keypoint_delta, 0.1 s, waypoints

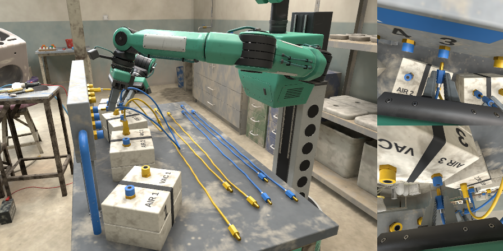R -247 306 1005, -28 57 -77, 94 0 -34, 15. L -247 266 854, -32 94 -12, -34 0 94, 15. Base. Camera 1270, 0 36 93, 100 1 0

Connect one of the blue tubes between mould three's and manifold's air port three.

R501507501515501494486501505 L494499497504501486494501514 B500500500
